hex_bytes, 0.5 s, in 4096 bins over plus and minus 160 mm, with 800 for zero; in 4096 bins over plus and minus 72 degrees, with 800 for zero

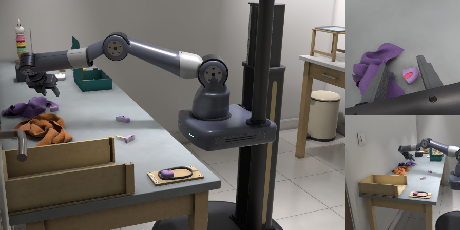R -504 491 1805, 13 69 71, 99 -1 -17, 47. Base. Camera 1321, 0 31 95, 100 -1 0

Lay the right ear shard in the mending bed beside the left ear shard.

6C884F98C7F5800809929800800800
